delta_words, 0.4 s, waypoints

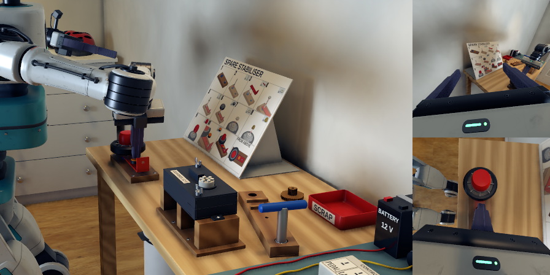R -184 504 1564, -10 91 40, 96 -1 27, 0. L -335 290 1979, 93 17 -34, -29 -24 -93, 128. Base. Camera 560, 0 28 96, 100 -2 0

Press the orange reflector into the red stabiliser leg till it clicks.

R down 2 near 1 tipaway 0 open 1 L right 1 away 1 tipaway 0 B500500500
